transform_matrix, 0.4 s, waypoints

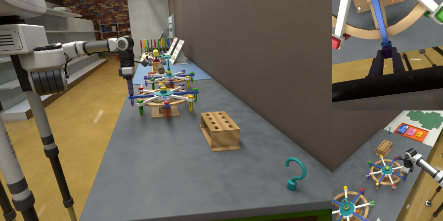R 522 221 130, 0 1 -100, -13 -99 -1, 19. Base. Camera 497 -791 402, 18 92 -36, 98 -21 -6
matrix: 0.992 -0.126 -0.001 0.522 -0.126 -0.992 0.010 0.221 -0.002 -0.010 -1.000 0.130; gripper: 0.019
base: 0.000 0.000 0.000

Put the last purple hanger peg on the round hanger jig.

matrix: 0.992 -0.126 0.012 0.522 -0.126 -0.992 0.002 0.221 0.012 -0.004 -1.000 0.120; gripper: 0.000
